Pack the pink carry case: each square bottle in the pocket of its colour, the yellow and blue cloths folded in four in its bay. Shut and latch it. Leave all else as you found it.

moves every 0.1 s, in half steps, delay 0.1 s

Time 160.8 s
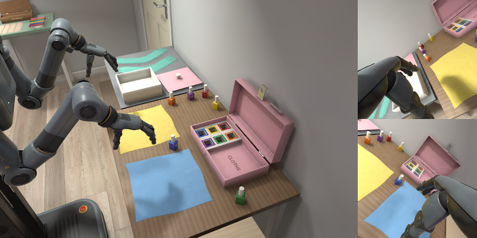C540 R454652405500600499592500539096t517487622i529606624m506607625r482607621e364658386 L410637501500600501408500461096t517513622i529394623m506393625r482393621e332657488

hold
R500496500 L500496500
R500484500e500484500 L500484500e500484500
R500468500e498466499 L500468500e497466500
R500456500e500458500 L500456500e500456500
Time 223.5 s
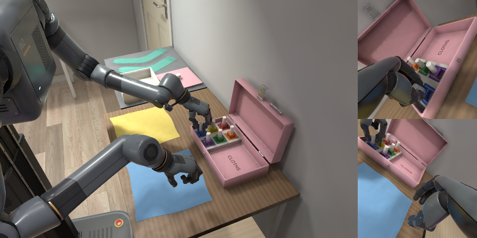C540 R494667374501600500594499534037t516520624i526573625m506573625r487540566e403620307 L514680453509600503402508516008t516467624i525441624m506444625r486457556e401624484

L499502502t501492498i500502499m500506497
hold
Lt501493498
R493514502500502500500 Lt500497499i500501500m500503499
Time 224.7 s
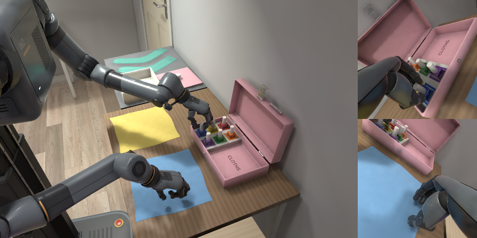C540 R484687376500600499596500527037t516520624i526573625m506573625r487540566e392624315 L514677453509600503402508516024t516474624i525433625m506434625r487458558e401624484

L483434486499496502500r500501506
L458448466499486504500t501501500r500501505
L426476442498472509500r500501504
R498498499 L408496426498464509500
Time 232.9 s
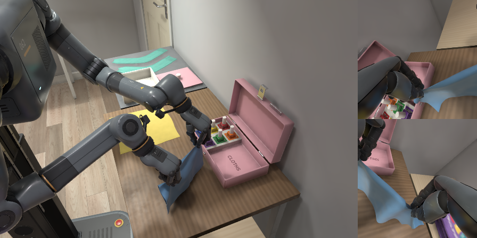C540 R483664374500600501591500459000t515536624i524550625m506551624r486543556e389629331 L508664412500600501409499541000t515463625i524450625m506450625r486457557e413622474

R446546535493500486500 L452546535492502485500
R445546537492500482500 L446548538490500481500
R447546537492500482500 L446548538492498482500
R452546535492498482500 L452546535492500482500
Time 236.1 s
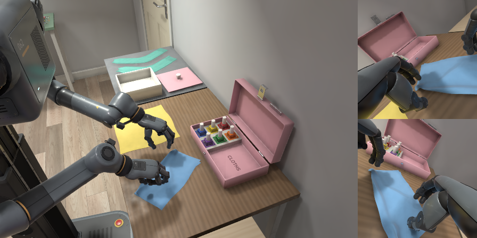C540 R473683389510598519597486521043t516517623i526577625m506576624r487540567e399616302 L472682429516597484401515493042t517483624i526424625m506424625r487460567e355628461

R561504518514428512500e668426452 L480508456485444503500e485496437
R550502522507434511500e662426483 L488508450487444502500e504500446
R539500523501442508500e647426507 L499506449492446503500e528506455
R529502525498448506500e639422525 L506504450496448505500e547510461
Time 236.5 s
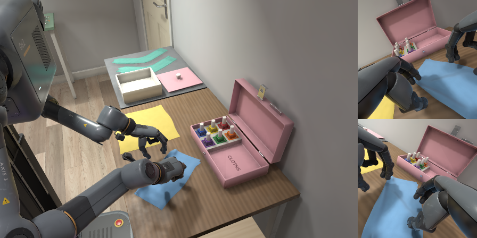C540 R484684394490596526575490566043t516517623i526577625m506576624r487540567e433601297 L469684419521596482414510451042t517483624i526424625m506424625r487460567e356628449

R519502524496454505500e629418540 L514502456496454505500e557512470
R513502519496462505500 L517502465497462503500e559510477
R509502508496478502500 L511500478499476502500e540506487
R506500500497492500500
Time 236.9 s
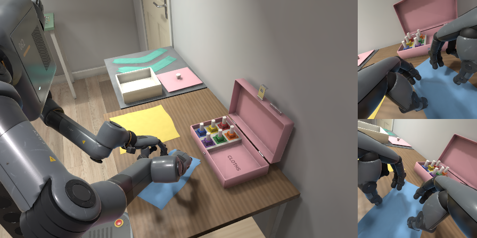C540 R486684399480596521552493585043t516517623i526577625m506576624r487540567e453588304 L471684411524596486432507427042t517483624i526424625m506424625r487460567e365630445

hold
hold
R500504500 L500502500
R504522498499500502500 L504520498499500502500
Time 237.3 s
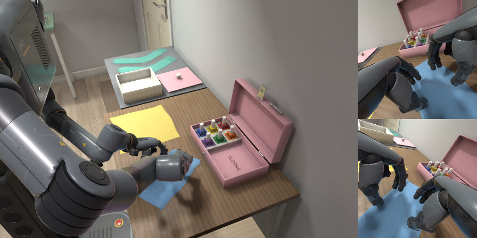C540 R487684399479596519549494587043t516517623i526577625m506576624r487540567e456585306 L471684410525596487435507424042t517483624i526424625m506424625r487460567e367630444

R504542495497498503500 L507538492
R504544495 L505540491499498502500
R503534497 L502530494
R498522496498500499500 L501518498
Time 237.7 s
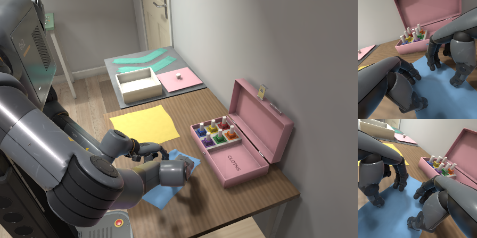C540 R488692398477596518548495587043t516517623i526577625m506576624r487540567e459587311 L473691408524596486435505424042t517483624i526424625m506424625r487460567e370630443

R497512500 L501510498
R498510499 L500508500
R498508499t501501501
hold
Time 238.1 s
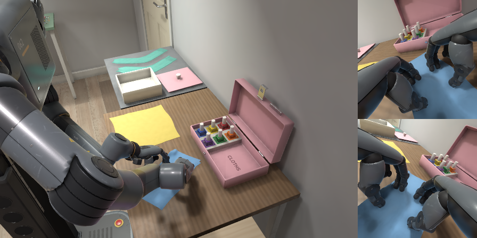C540 R487694398478596517548495587043t516517623i526577625m506576624r487540567e459588311 L473692408525596487435506424042t517482624i526424625m506424625r487460567e371630443

Rm500501501
Rt500501500 L500508500t499500500
hold
Rm500501501
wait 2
Rt500505500i499494500m500496501 Lt500495500i499506500m500505500
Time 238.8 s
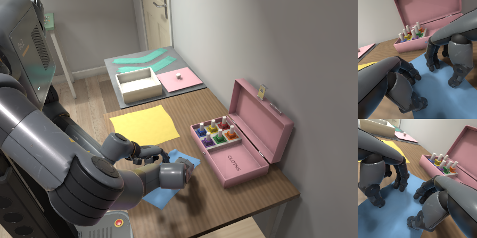C540 R487693398478596517548495588042t517517624i526577625m506576624r487540567e458588311 L473692408524596487435506424042t517482624i526424625m506424624r487460567e371630443

hold
Rt500505500i499494500m500495500 Li499506500
R498508496t499505500i499493500m500495500 Lt500496500i499507499m500505500
Rt499505500i499494500m500495500 Lt500496500i499507499
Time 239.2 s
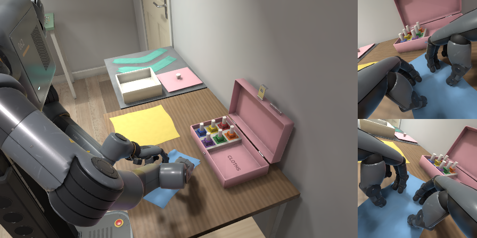C540 R487693398479596518548495588033t517521624i526570625m506572624r487540567e458588311 L473692408524596486435506424034t517479624i526430625m506427624r487460567e371630443

Ri499493499m500495500 Lt500496500m500504501
Rt500505499i499493499m500495500 Lt500495500i500504500m500504500
Rt500505500i499494500 Lt500495500i500503501m500504501
Rm500496500 Lt500495500i500503500m500505500
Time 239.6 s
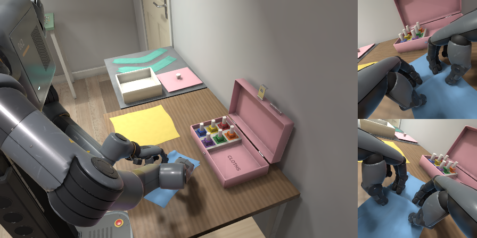C540 R487693398478596518548495588021t517526624i525561624m506567624r487540567e458588311 L473692408524596487435506424024t517475624i525437624m506432624r487460567e371630443

Rt500504500i500495500m500496501 Lt499495500i500505500
Rt499505500i499494500 Lt499495500i499506500m500505500
Rt499506500i499494500m500496501 Lt500494500
Rt500505500i499494500m500496501 Lt500494500i499506500m500504501
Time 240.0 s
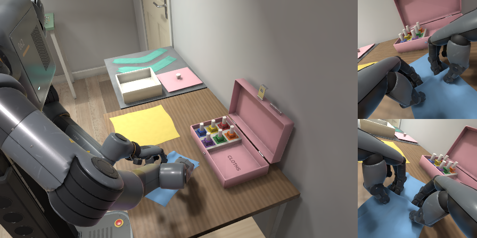C540 R487693398479596518548495588011t517532624i524555625m506562624r487540567e458588311 L473692408525596487435506424012t517469624i524443625m506437624r487460567e371630443

Rt500506500i499493499m500496501 Lt500494500i499506500m500504501
Rt500507499i499494498m500501500 Lt500494500i499506500m500504501
Rt500507499m500502500 Lt500494499i499507498m500499500
Rt500504499i500498499m500500501 Lt500493499m500498500
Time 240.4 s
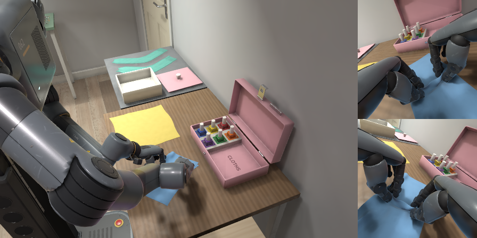C540 R487693398479596518548495588005t517535624i524552625m506560624r487540567e458588311 L473692408525596487435506424004t517464624i524447626m506441624r487460567e371630443

Rt501513496i499492498m500494499r500500499 Lt500495499i500503499m500500501
Rt503524490i499486494m500489496r500500497 Lt501486495i499508497m500506498r500500499
Rt504532485i498481492m500486494 Lt503474490i499514495m500511496r500500497
Rm500488494r500500497 Lt504465483i498519491m500515493
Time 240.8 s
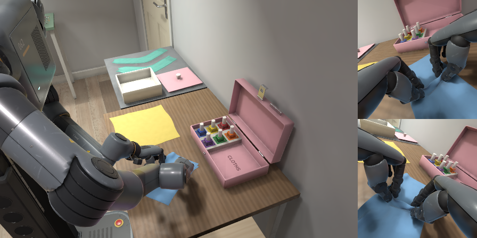C540 R487694398478596518548495588001t517537624i524552625m506557623r487540565e458588311 L473692408525596486435506424002t517464624i524449625m506442623r487460566e371630443

Rr500500497 Lr500500497
R501504496t504531485i498480491r500500497 L499504502t504466484m500510495r500500497
R501496496m500489495r500500497 L500496503r500500497e502502510
R501486496r500500497 L500486503r500500497e506504518
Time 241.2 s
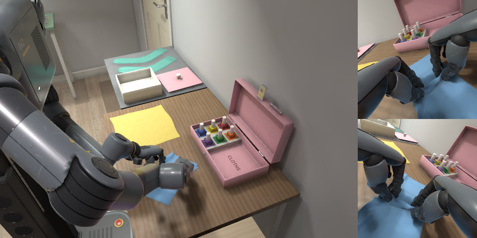C540 R487693398478596517548495587000t517538624i524552625m506555623r487540561e458588311 L473692408524596486435505424000t517463624i524448625m506446622r487460562e371630443

R501476498 L500476500r500500497e507504522
R502474501t505531485r500501498 L500476500e507502519
R500486500r500501498 L499486502r500499498
Lr500499498
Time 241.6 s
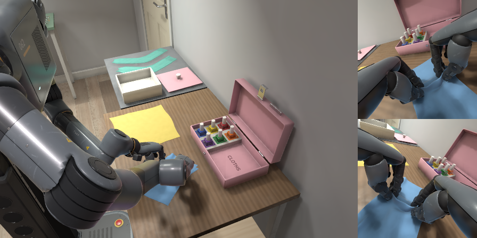C540 R487689398478596517548495587000t516538624i524552625m506554623r487541558e458585308 L473688408524596486435505424000t517463624i524447626m506446622r487459559e373631447

Rr500501499
Lr500499499
R503488500502500501500r500501499 L502490501498502499500e504502511
R506464500504502501500r500501499 L506466502500504497500r500499499e514504530
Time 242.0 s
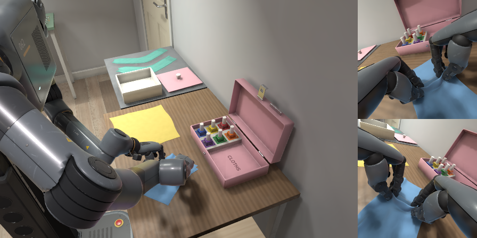C540 R487689398478596517548496587000t516538624i524552625m506554623r487542557e458585308 L473688408524596486435505424000t517463624i524447626m506446622r487458557e373631447

R511438499503504500500 L513440503501504496500e529506546
R516418500503506500500 L517420504500506497500e541504551
R523408501503508500500 L525410505500508500500e547502546
R533410502500510500500 L537412506502510501500e558498540
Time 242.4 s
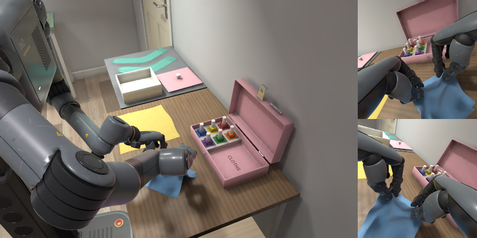C540 R490674398479595521552493585000t516538624i524552625m506554623r486543556e458578304 L476673409526595485432507427000t517463624i524447626m506446622r486458556e378632456

R544422504501518498500 L555422510504520498500e575490551
R557436504507534495500 L575438520507536492500e575484567
R565452501511548491500 L591450523508548491500e568478569
R572460499510554488500 L601458523508552488500e566472564
